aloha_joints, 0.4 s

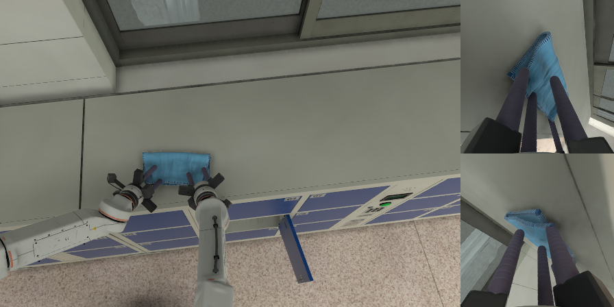R joints 159 20 -2 111 60 -14 2, 707 -272 1027, 68 29 -67, -62 -26 -74, 44. L joints 142 -4 43 96 -84 -34 7, 702 -122 1027, 71 -22 -67, 64 -20 74, 43. Torso joints 654. Camera 343 -408 2153, 37 3 -93, 6 -100 0
[2.487, -0.063, 0.743, 1.683, -1.458, -0.597, 0.124, 0.37, 2.778, 0.350, -0.030, 1.937, 1.048, -0.241, 0.041, 0.38, 0.654]

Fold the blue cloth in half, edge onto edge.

[2.478, -0.040, 0.753, 1.679, -1.451, -0.611, 0.099, 0.38, 2.776, 0.334, -0.045, 1.918, 1.047, -0.271, 0.065, 0.38, 0.654]
